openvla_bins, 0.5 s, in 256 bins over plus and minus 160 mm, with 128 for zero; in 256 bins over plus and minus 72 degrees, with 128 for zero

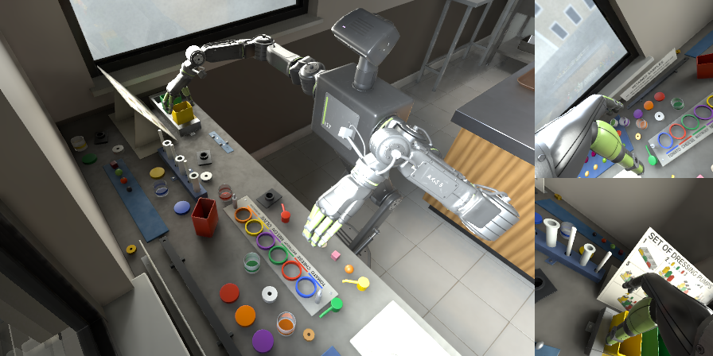R -369 -305 1383, -1 69 73, -85 37 -36, 87, tips 15 -3 126, 23 100 126, 5 98 126, -10 42 58, -22 41 52. L 140 103 745, -1 68 73, 85 -38 36, 96, tips 15 12 123, 21 -106 124, 4 -106 125, -13 -107 122, -28 -104 102. Base. Camera 962, 1 -68 -73

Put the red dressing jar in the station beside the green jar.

156 185 60 129 140 141 235 128 131 129 129 128 128 128 126 128 128 129 128 128 128 128 128 128 128 128 128 128 255 128 128 128 128 128 128 128 128 128 128 128 128 128 128 128 128 128 128
